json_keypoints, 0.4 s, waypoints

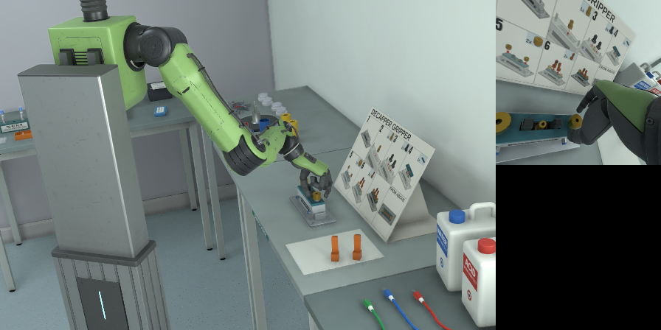R 337 -467 87, -1 1 -100, 8 -100 -1, 25, tips 15 19 124, 15 73 126, 7 44 67, -10 41 58. Base. Camera -1420 -999 979, 85 36 -39, 35 -93 -10
{"arm": {"points": [338.5, -468.8, 206.9, 335.5, -445.2, 87.2, 338.9, -489.7, 86.6], "thumb": [15.3, 19.0, 124.5], "index": [15.4, 73.3, 125.6], "middle": [7.0, 43.8, 67.1], "ring": [-10.1, 41.2, 58.3]}, "base": [0.0, 0.0, 0.000]}

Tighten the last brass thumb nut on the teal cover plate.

{"arm": {"points": [337.2, -464.2, 206.7, 334.5, -438.0, 87.3, 338.2, -485.5, 86.3], "thumb": [15.4, 16.9, 124.4], "index": [15.5, 76.3, 125.6], "middle": [6.2, 43.5, 74.2], "ring": [-10.1, 40.7, 65.3]}}
